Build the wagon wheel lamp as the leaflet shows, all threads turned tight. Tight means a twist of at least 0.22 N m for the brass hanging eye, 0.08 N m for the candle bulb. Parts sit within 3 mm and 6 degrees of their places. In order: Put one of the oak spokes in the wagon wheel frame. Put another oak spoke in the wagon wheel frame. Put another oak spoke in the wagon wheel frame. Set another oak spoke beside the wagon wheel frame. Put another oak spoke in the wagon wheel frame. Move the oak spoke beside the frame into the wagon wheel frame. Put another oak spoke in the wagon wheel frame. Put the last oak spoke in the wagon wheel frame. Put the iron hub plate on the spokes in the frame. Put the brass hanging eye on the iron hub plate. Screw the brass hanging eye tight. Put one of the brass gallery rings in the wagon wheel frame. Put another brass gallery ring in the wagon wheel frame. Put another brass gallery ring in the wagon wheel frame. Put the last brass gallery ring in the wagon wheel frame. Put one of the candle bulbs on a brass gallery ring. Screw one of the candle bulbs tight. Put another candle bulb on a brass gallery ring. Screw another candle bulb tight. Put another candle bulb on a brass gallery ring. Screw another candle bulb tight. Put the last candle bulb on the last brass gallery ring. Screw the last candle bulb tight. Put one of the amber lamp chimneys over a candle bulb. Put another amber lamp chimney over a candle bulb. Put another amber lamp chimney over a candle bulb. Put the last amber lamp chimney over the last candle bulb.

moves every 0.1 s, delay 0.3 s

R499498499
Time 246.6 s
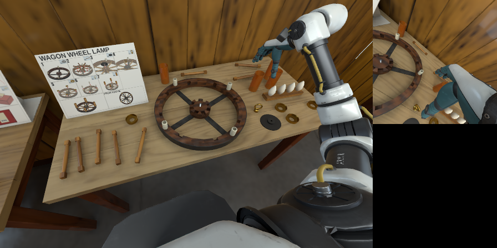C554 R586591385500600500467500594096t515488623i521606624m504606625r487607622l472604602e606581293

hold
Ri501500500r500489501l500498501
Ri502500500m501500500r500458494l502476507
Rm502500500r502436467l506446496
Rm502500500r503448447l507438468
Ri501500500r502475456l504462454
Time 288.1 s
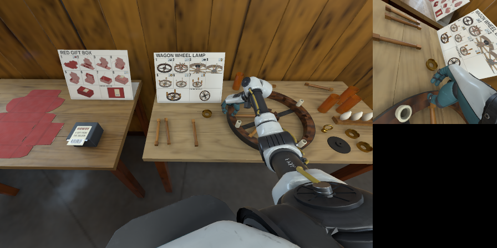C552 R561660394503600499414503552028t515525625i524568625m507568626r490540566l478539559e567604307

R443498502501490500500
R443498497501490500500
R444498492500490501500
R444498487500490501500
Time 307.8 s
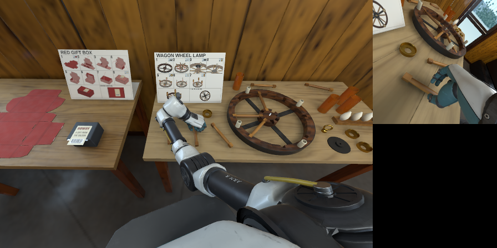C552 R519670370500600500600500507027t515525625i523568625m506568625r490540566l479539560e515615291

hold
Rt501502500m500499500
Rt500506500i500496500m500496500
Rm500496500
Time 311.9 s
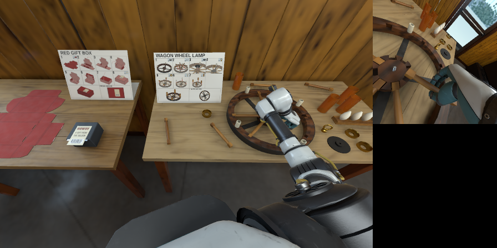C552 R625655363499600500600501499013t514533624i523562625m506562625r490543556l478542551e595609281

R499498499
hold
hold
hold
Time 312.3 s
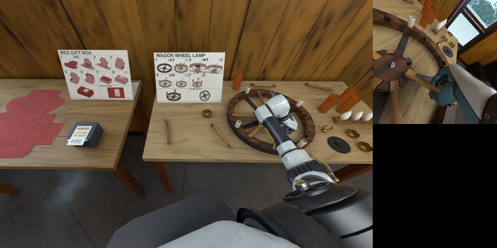C552 R626661362499600500600501498013t514533624i523562625m506562625r490543556l478542551e593611281

R498499500
R498501500500501501500
R498502500
R499501500
R499502499
R499503499
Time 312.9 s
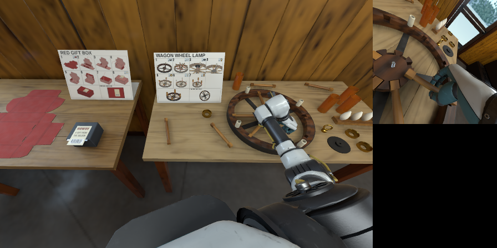C552 R626662362498600500600502497013t514533624i523562625m506562625r490543556l478542551e592611282

hold
hold
hold
R499503499
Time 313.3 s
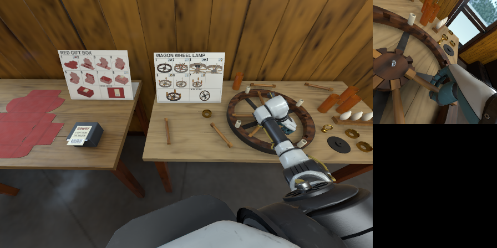C552 R626664363498600500600502497013t514533624i523561625m506562625r490543556l478542551e591612282

R499508499500500501500
R499509499
R499507499
R499503499
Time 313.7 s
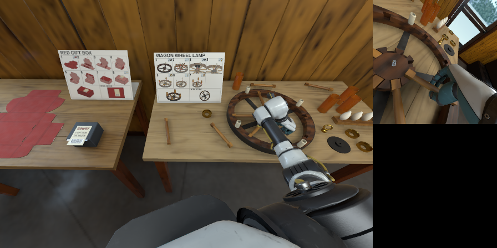C552 R626666363498600500600502497013t514533624i523561625m506562625r490543556l478542551e590612282

hold
hold
Rt500505499i500497499m500497499
Rt499500500i500499500m500499500
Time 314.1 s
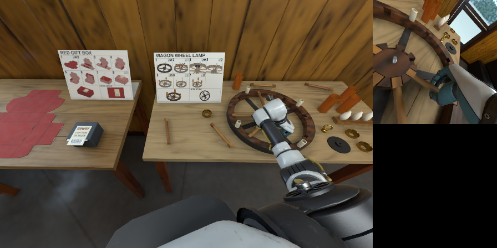C552 R626668363497600500600503497014t514533624i523561625m506562625r490543556l478542551e589613282

Rt500498500i500502500m500502500
Rt500496500i500505500m500505500
Rt501494500i500507500m500507500r500499502l500499501
Ri500504500m500504500r500500504l500499504
Rr500499504l500499503
Rr500497504l501499505
R499497500r500498504l500500503
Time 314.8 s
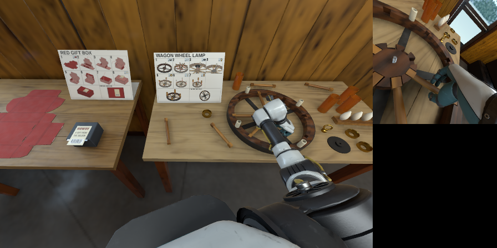C552 R626668362497600500600503497026t514527625i523568625m506568625r490542558l478541552e589613282

R499496500r500498504l500500503
R500489500500499500500r500500502l500500502
R503479501500496499500r500500502
R510476505500492499500r500500502
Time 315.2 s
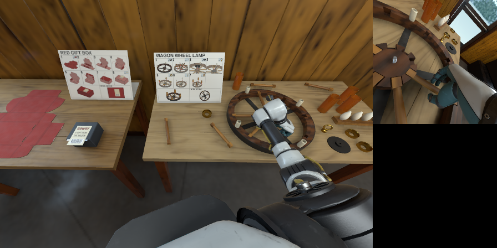C552 R626668363497600500600503497027t515526624i523567625m506568625r490540563l478540557e589613282

R519481511500486500500r500500502
R526488515500482500500l501499501
R528491516501479499500
R526493516501480499500
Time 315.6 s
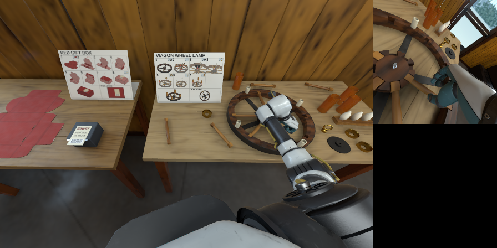C552 R629661364498600500600502505027t515526625i523567625m506568625r490540565l478540558e593610282

R525493515501481499500
R524493514501483499500
R522493512501486499500
R515495508501491499500
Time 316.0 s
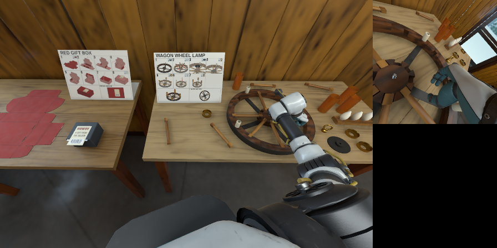C552 R640659371499600499595501532027t515526625i523567625m506568625r490540566l479539559e598605282

R507496504
R501497500
hold
R499498498500500500500
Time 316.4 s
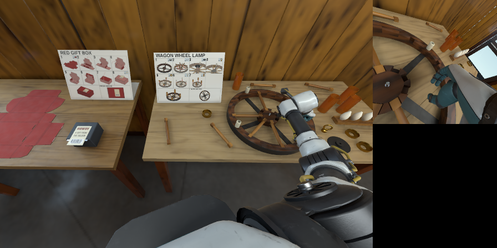C552 R648657376500600500588500548027t515526625i523567625m506568625r490540566l479539559e599601286

hold
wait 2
B499499501
B498497502
B497495504
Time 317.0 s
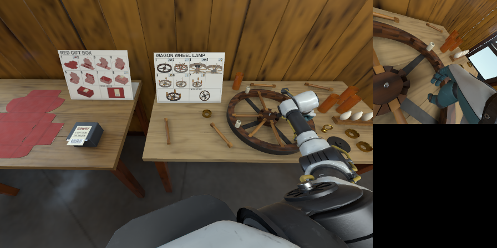C552 R648657376500600500588500548027t515526625i523567625m506568625r490540566l479539559e599601286

B496494506
B495492507
B494490508
B492488510
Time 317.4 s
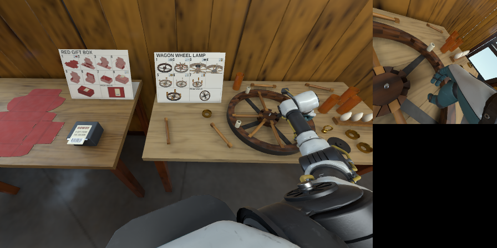C552 R648657376500600500588500548027t515526625i523567625m506568625r490540566l479539559e600601286

B491486512
B490484514
B489482515
B488481517
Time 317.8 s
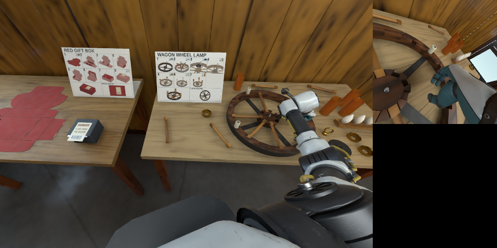C552 R648657375500600500588500548027t515526625i523567625m506568625r490540566l479539559e600601286

B487480518
B486478519
B485476520
B484475521
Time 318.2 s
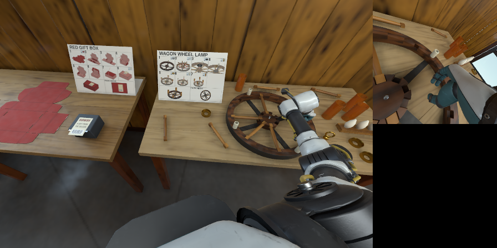C552 R648657376500600500588500548027t515526625i523567625m506568625r490540566l479539559e599601286

B483473523
B483472524
B482471525
B481470526
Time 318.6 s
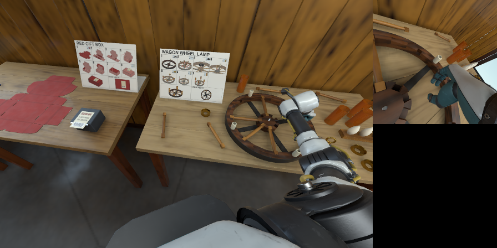C552 R648657376500600500588500548027t515526625i523567625m506568625r490540566l479539559e600601286

B481468527
B480467528
B479466529
B479466529
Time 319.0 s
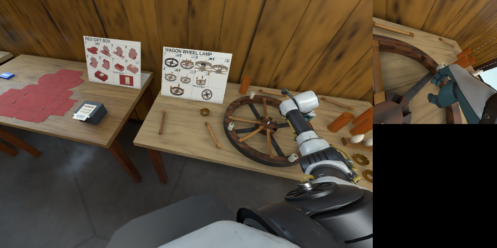C552 R648657376500600500588500548027t515526625i523567625m506568625r490540566l479539559e598601286

B479465529
B479465530
B478464531
B478463531
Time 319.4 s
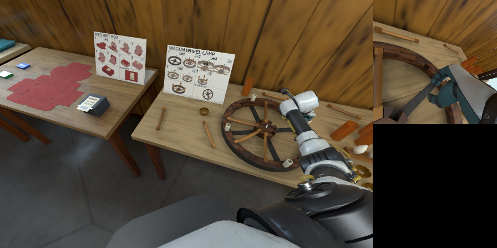C552 R648657376500600500588500548027t515526625i523567625m506568625r490540566l479539559e599601286

B477463531
B477462532
B477463532
B477462533
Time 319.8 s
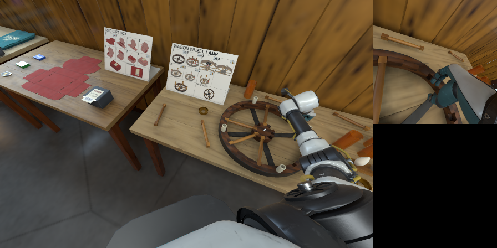C552 R648657376500600500588500548027t515526625i523567625m506568625r490540566l479539559e600601286

B477462532
B477463531
B477463532
B478464532
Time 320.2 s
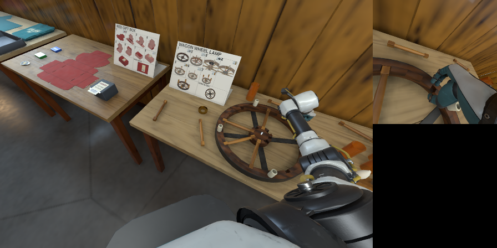C552 R648657376500600500588500548027t515526625i523567625m506568625r490540566l479539559e598601286

B478464531
B478464530
B479465529
B479466529
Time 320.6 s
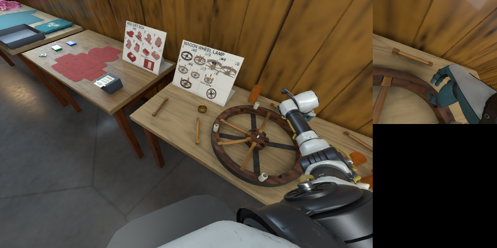C552 R648657376500600500588500548027t515526625i523567625m506568625r490540566l479539559e599601286

B479466529
B480468528
B481469527
B481469526
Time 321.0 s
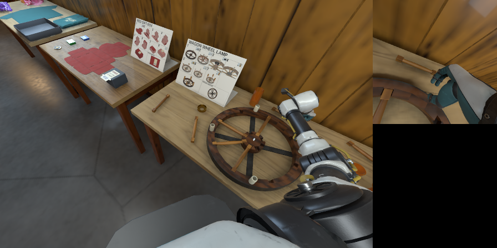C552 R648657376500600500588500548027t515526625i523567625m506568625r490540566l479539559e599601286

B482470525
B483472524
B483473523
B484475522
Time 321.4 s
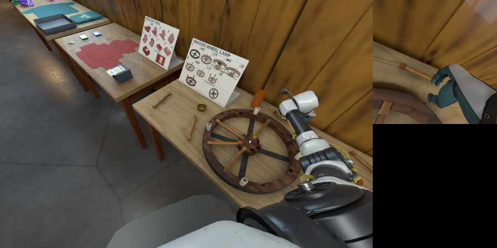C552 R648657376500600500588500548027t515526625i523567625m506568625r490540566l479539559e598601286

B485477520
B486477519
B487479518
B488481517
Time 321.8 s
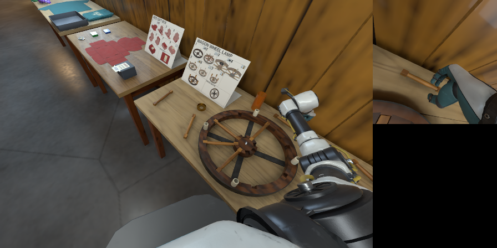C552 R648657376500600500588500548027t515526625i523567625m506568625r490540566l479539559e599601286

B489482515
B490484513
B491486512
B492488511
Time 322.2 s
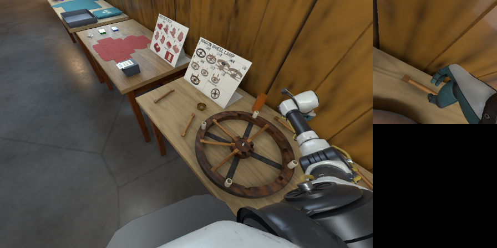C552 R648657376500600500588500548027t515526625i523567625m506568625r490540566l479539559e599601286

B494490509
B495492507
B496493506
B497495504
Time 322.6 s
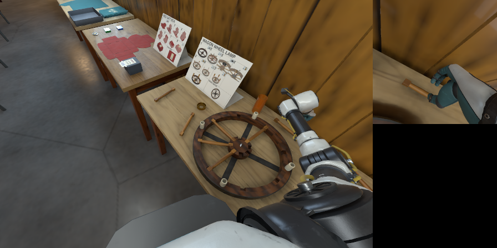C552 R648657376500600500588500548027t515526625i523567625m506568625r490540566l479539559e599601286

B498497503
hold
hold
hold
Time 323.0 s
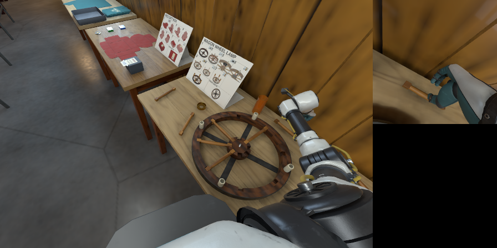C552 R648657375500600500588500548027t515526625i523567625m506568625r490540566l479539559e599601286

R500509493
R501520488
R502529487
R501529490
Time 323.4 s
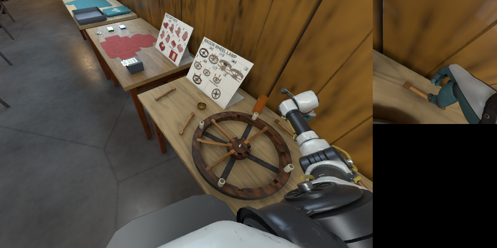C552 R648657375500600500588500548027t515526625i523567625m506568625r490540566l479539559e600601286

R499527495
R498520498
R498511499
hold
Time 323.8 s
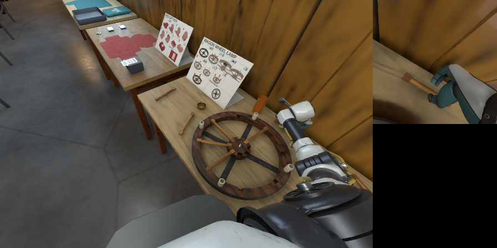C552 R649670371500600500588500548027t515526625i523567625m506568625r490540566l479539559e596605285

hold
R499498498500501500500
hold
R499498499
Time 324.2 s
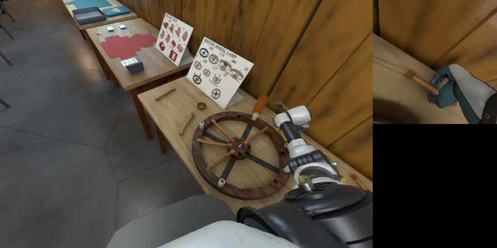C552 R649674371500600500588500548027t515526625i523567625m506568625r490540566l479539559e594606287

hold
hold
Rt500506500i500496500m500496500
hold
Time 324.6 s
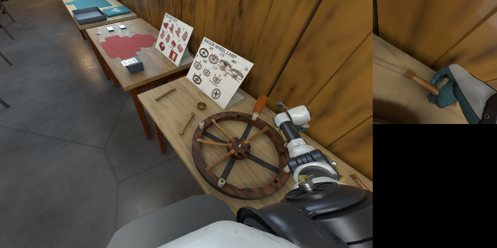C552 R649674371500600500588500547027t515526625i523567625m506568625r490540566l479539559e594606287

Ri500496500m500496500
Rt500505499i500496500m500496500
Rt500506499i500496500m500496500
Rt500505500i500496500m500496500
Rt501501500i501500500m501500500
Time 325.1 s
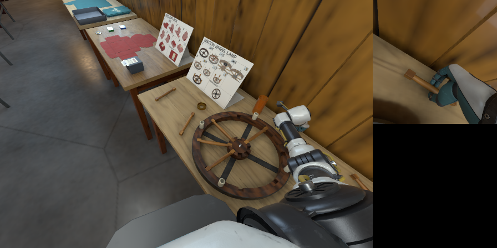C552 R649674372500600500588500547019t515530625i523564625m506564625r490540566l479539559e594606287

Rt501505498i500498499m500498499r500501499l500500499
Rt501509497i499496499m500496498r500500497l500500497
Rt501510497i499495498l501500497
R499490498m500495498r500500497
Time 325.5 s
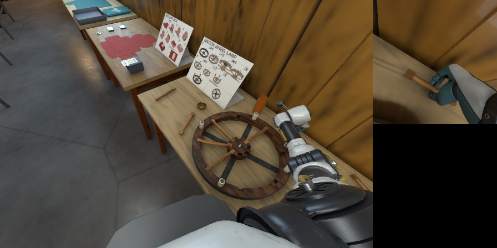C552 R649673372500600500588500547015t515531625i524562626m506562626r490540566l479539559e594606287

R498478498r500500497l501501498
R491469495r500500497l500500498
R477471490500499500500t501510497r500500497l500500498
R465476485500498500500r500500497l500500498
